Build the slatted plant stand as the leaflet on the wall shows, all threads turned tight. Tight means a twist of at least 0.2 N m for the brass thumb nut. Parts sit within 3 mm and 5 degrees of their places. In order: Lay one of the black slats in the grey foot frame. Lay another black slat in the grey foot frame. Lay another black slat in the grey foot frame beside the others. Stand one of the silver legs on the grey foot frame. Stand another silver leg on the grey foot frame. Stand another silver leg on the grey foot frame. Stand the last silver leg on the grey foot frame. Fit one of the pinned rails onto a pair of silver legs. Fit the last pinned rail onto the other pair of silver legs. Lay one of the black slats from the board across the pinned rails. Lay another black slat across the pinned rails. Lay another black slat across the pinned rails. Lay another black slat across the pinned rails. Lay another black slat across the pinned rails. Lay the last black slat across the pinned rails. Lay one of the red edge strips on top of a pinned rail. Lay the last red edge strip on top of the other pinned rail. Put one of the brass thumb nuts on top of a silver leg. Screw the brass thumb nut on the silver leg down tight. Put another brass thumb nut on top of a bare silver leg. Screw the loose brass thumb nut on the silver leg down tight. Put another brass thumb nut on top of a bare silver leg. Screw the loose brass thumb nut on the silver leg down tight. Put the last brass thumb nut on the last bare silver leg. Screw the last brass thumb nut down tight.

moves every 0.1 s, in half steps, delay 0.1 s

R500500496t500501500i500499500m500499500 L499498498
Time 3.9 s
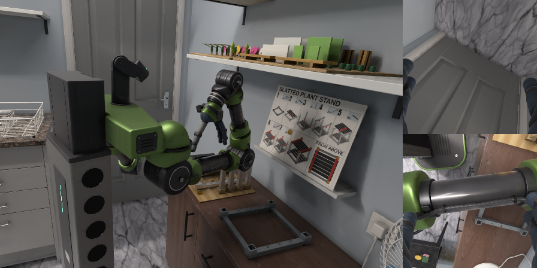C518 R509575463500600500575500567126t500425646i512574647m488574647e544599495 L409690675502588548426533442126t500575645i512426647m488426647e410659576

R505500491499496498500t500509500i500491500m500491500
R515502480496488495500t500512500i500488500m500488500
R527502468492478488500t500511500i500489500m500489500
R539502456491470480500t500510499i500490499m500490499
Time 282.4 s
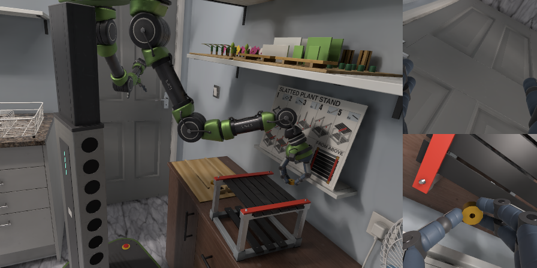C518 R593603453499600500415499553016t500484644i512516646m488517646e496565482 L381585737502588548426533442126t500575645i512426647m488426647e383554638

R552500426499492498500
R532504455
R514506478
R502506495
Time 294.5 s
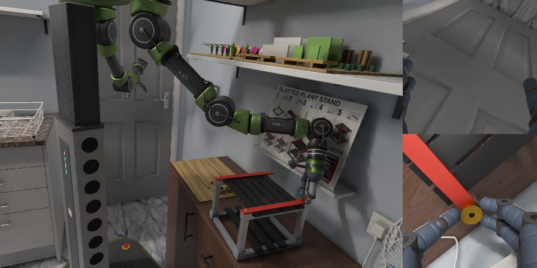C518 R597610441502600508520492598023t500480644i512520646m488520646e517547475 L381585737502588548426533442126t500575645i512426647m488426647e383554638

R500498500500362500500t500498501i500502501m500503501
R500498500499354498500t500502502i500497501m500497501
R500498500499352498500t500502501i500497501
R501498497498378496500t500503501i500496500m500495500
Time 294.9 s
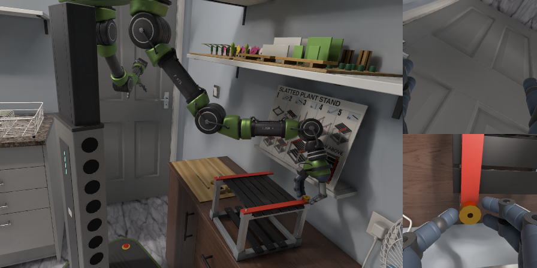C518 R598610442494600508444490582026t500479645i512521646m488521647e509555476 L381585737502588548426533442126t500575645i512426647m488426647e383554638

R501498497498424496500t500502499i500499499m500499499
R499498498499492498500t500509497i500493498m500493498
R497498497500562500500t500512495i500491497m500491497
R495498498500614500500t500514495i500489497m500489497
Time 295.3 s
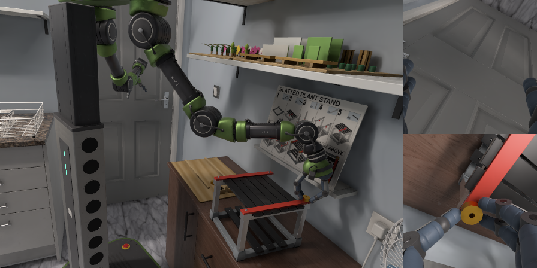C518 R598610441493600506422491562018t500482644i512518646m488517646e505557475 L381585737502588548426533442126t500575645i512426647m488426647e383554638

R495498498500640500500
R495498498498648501500
R497496497498648501500t500511496i500491497m500492497
R497496497496622502500t500505498i500495498m500496498
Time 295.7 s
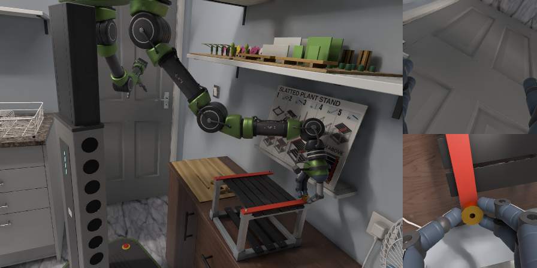C518 R597610441500600510494490599017t500483644i512517646m488516646e513551476 L381585737502588548426533442126t500575645i512426647m488426647e383554638

R497496497496576502500t500499500i500499500m500499500
R497498497498534501500t500498500i500501500m500501500
Rt500498500i500503500m500503500
Rt500497500i500504500m500504500
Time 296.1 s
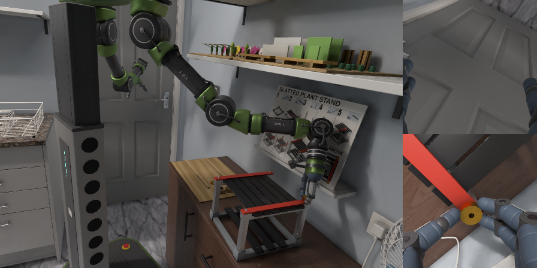C518 R597610441502600508527492596020t500480645i512518646m488517646e517546475 L382585737502588548426533442126t500575645i512426647m488426647e383554638

Ri500504500m500504500
Rm500504500
Rt500498500i500502500
R497498499500492500500t500497500i500502500m500502500
R500498500500452500500t500498501
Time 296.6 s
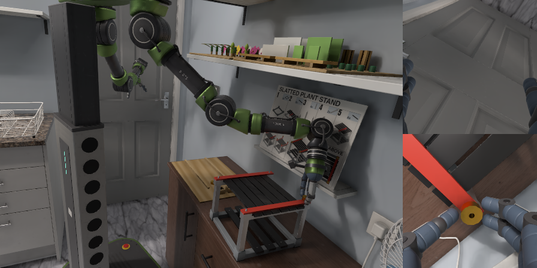C518 R597610441502600508527492596027t500478645i512522646m488522646e517546475 L381585737502588548426533442126t500575645i512426647m488426647e383554638

R500498500502406499500t500498501
R500498500502370499500
R497496499499356498500t500504500i500497500m500497500
R499496498499354498500t500505500i500496500m500496500
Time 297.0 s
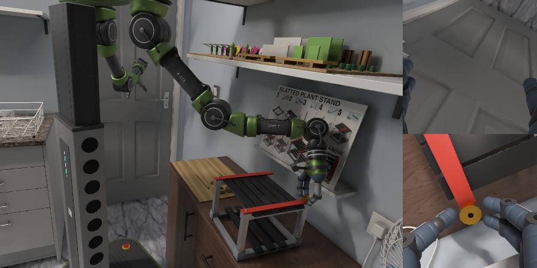C518 R598610441498600509484490598031t500475646i512524646m488523646e512551476 L381585737502588548426533442126t500575645i512426647m488426647e383554638

R500498500498360496500t500505500
R501498497498400496500t500504500i500496500m500496500
R499500498499454498500t500502499i500499500m500499500
R497498499500530500500t500509497i500494499m500494499
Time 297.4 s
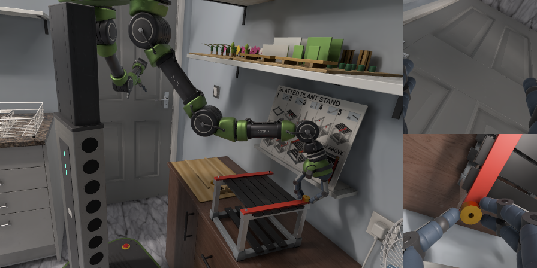C518 R598610441493600505416492554021t500481646i512519646m488519646e505558475 L381585737502588548426533442126t500575645i512426647m488426647e383554638

R495498498500590500500t500514495i500491497m500490497
R495498498500630500500t500508497i500495498m500494498
R497498497500644500500i500495498
R497498497498648501500t500507497m500494498
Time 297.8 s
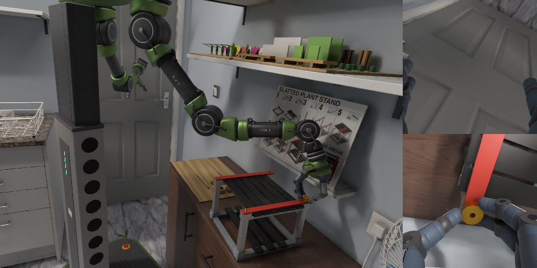C518 R597610441496600508452491587017t500483644i512518646m488517646e509554476 L381585737502588548426533442126t500575645i512426647m488426647e383554638

R497496497498640501500t500506498i500495499m500495499
R497496497496602502500t500502500i500498500m500498500
Rt500499500i500501500m500501500
R497498499498520501500t500498500i500502500m500502500
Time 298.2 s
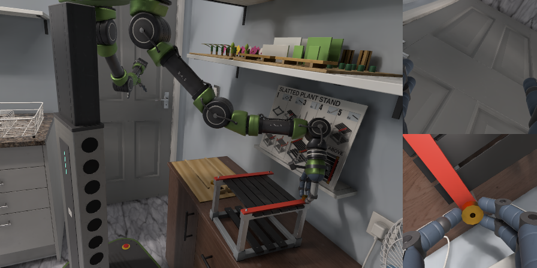C518 R597610441502600509519491598018t500483644i512518646m488518646e516547475 L381585737502588548426533442126t500575645i512426647m488426647e383554638

R497498499500496500500t500497500i500504500m500503500
R498498501502452499500t500497500i500504500m500504500
R500498500502404499500t500497500
R500500500500370500500t500497500
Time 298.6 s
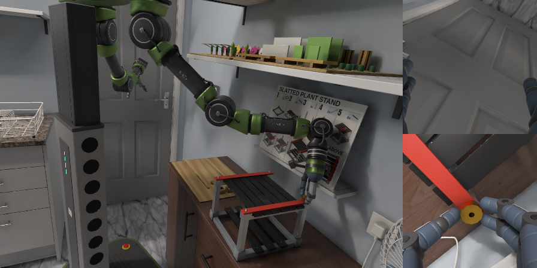C518 R597610441501600509513491599025t500479645i512522646m488521646e514549476 L381585737502588548426533442126t500575645i512426647m488426647e383554638

R499498498499356498500t500503500i500497500m500496500
R499498498499354498500
R499498498498360496500i500496500
R501498497498400496500t500499500i500499500m500501500
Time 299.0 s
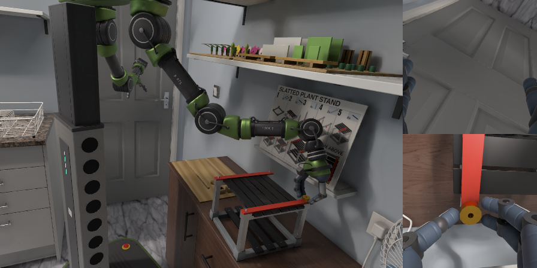C518 R598610441494600508444490582023t500480645i512521646m488520646e508555476 L381585737502588548426533442126t500575645i512426647m488426647e383554638

R499498498499454498500t500504499i500497499m500496499
R497498499500530500500t500513495i500491497m500490496
R495498498500590500500t500518493i500487496m500486495
R497498497500630500500
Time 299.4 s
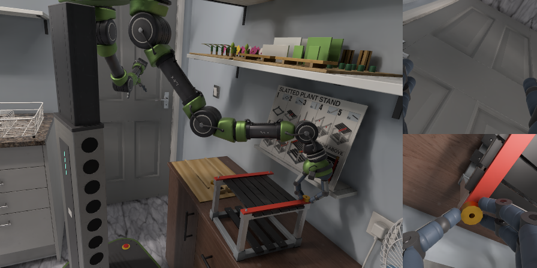C518 R598610441493600505418491557018t500483644i512518646m488518646e505557475 L381585737502588548426533442126t500575645i512426647m488426647e383554638

R497498497500644500500m500487495
R497498497498648501500t500513495m500487496
R495496498498640501500t500510496i500492497m500491497
R497496497496600502500t500503499i500497499m500497499
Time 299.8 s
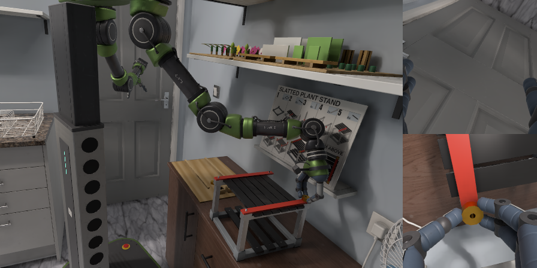C518 R597610441499600510483490598016t500484644i512517646m488517646e512552476 L381585737502588548426533442126t500575645i512426647m488426647e383554638

R497496497498554501500t500499500i500501500m500501500
R497498499498520501500t500498500i500502500m500502500
R497498499500498500500t500497500i500503500m500503500
R498498501500452500500i500504500m500503500
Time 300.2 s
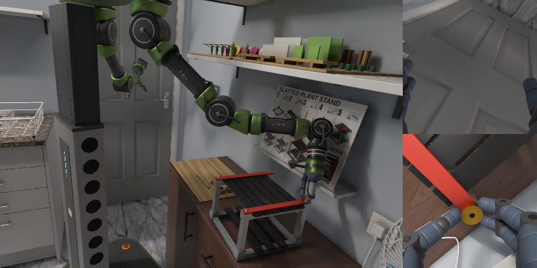C518 R597610441502600508527492596020t500482644i512518646m488519646e517546475 L382585737502588548426533442126t500575645i512426647m488426647e383554638

R500498500502404499500t500498500i500503500
R500498500500370500500
R499498498499356498500t500502502i500497501m500497501
R499498498499354498500
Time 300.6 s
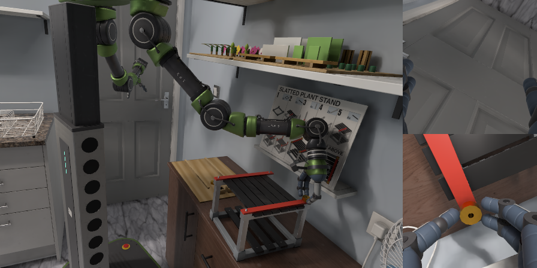C518 R598610441498600509484491598025t500479644i512522646m488521646e512552476 L381585737502588548426533442126t500575645i512426647m488426647e383554638

R499498498499360498500t500503501m500496501
R502498499498400496500t500501499i500500499m500499499
R499498498498454496500t500501500i500498500m500498500
R497500499500530500500t500501499m500498499
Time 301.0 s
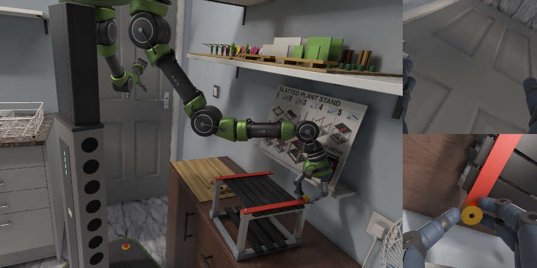C518 R598610441493600505416492554021t500481646i512519646m488518647e505558475 L381585737502588548426533442126t500575645i512426647m488426647e383554638

R495498498501590502500i500499500m500499500
R497498497500630500500t500506498i500498499m500496499
R497498497500644500500t500509497i500495498m500494498
R496498495498648501500
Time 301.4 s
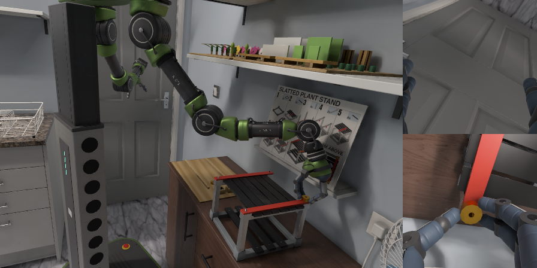C518 R597610442495600508443490582019t500481645i512518646m488517647e507556476 L381585737502588548426533442126t500575645i512426647m488426647e383554638

R497498497498640501500t500505499i500496499m500496499
R497496497496600502500t500501500i500499500m500499500
R497496497498554501500t500498500i500501500m500501500
Rt500497500i500502500m500503500
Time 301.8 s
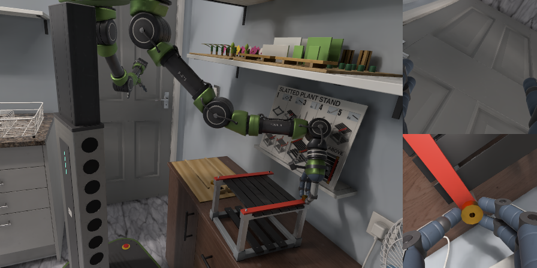C518 R597610441502600508523491597019t500482645i512518646m488517647e517546475 L381585737502588548426533442126t500575645i512426647m488426647e383554638

R497498499500506500500t500496500i500504500m500504500
Rt500496500i500505500m500505500
Rt500496500m500505500
Rt500497500i500502500
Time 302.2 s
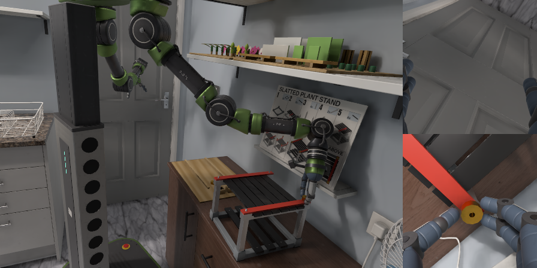C518 R597610441502600508528492596026t500478645i512522647m488521647e518546475 L381585737502588548426533442126t500575645i512426647m488426647e383554638

hold
R497498499500472500500
R498498501500426500500
R498500501499384498500
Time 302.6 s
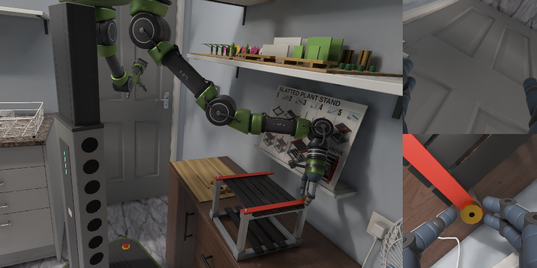C518 R597610441501600508520491598031t500475645i512524647m488524647e516548475 L381585737502588548426533442126t500575645i512426647m488426647e383554638

R500498500499362498500
R499498498499354498500t500505500i500495500m500495500
R500496500499352498500
R499498498499378498500i500495500m500495500
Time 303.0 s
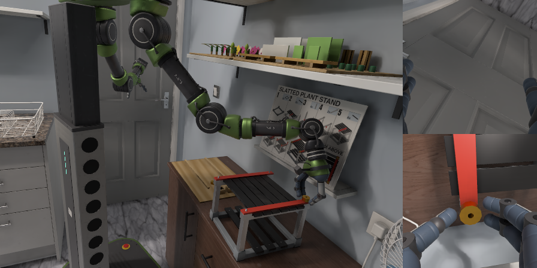C518 R597610442495600508453491588030t500476645i512523647m488524647e509555476 L381585737502588548426533442126t500575645i512426647m488426647e383554638

R501498497498424496500i500499499m500498499
R498500496499492498500t500510497i500493498m500492498
R497498497500562500500t500516494i500488496m500487496
R495498498503614501500t500516493i500488496m500488496
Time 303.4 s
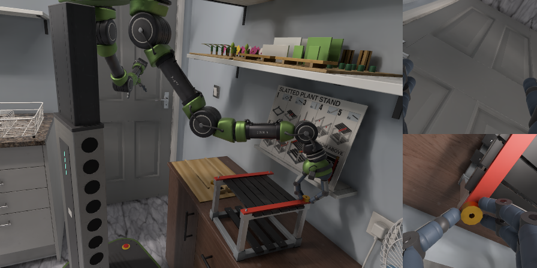C518 R598610441493600504416492553020t500481645i512518646m488518646e504558475 L381585737502588548426533442126t500575645i512426647m488426647e383554638

R495498498500640500500t500513495i500489497
R497498497498646501500t500511496i500491497m500490497
R497496497498648501500t500510496m500491497
R497496497498622501500t500505499i500496499m500495499
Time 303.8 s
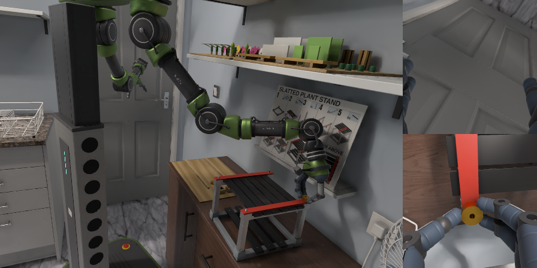C518 R597610441498600509472490596016t500483644i512516646m488517646e510553476 L381585737502588548426533442126t500575645i512426647m488426647e383554638

R497496497498578501500t500501500i500500499m500499500
Rt500499500i500502500m500501500
R497498499t500498500i500503500m500503500
R497498499500476500500t500497499i500504500m500504499
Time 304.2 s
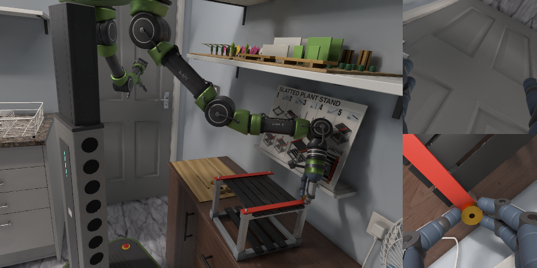C518 R597610441502600508527491596019t500482645i512518646m488518646e517546475 L381585737502588548426533442126t500575645i512426647m488426647e383554638

R500498500500428500500t500497500
R500500500500384500500
R500498500499360498500t500497500i500502500m500502500
R500498500499354498500t500503501i500497501m500497501
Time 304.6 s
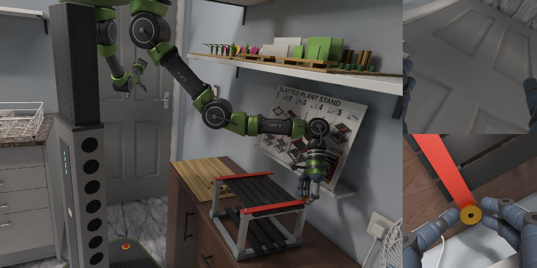C518 R597610441498600509484491598026t500479645i512521646m488522646e511553476 L381585737502588548426533442126t500575645i512426647m488426647e383554638

R500498500499352498500t500503501m500497501
R501498497498378496500
R501498497498424496500t500501500i500499500m500501500
R499498498499492498500t500504498i500498499m500498499
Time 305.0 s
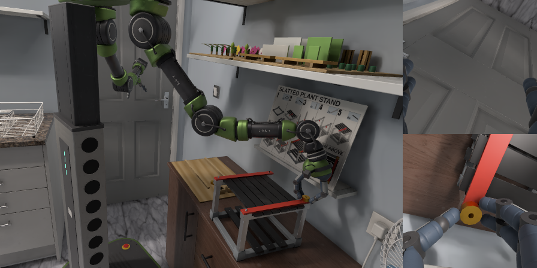C518 R598610442493600506422491562022t500480646i512519647m488520647e505557475 L381585737502588548426533442126t500575645i512426647m488426647e383554638

R497498497500562500500t500510497i500492498m500492498
R495498498500614500500t500510496i500492497
R495498498500640500500i500493498
R497498497500648500500
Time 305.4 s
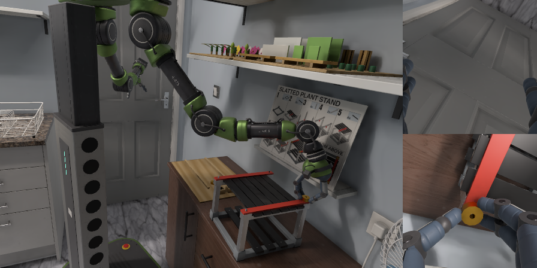C518 R597610441495600508443491581017t500483645i512517646m488518646e508555476 L381585737502588548426533442126t500575645i512426647m488426647e383554638

R497496497498648501500t500508497i500493498m500493498
R497496497496622502500t500504499i500497499m500496499
R497496497496578502500t500500501i500499500m500499500
Rt500498500i500501500m500502500
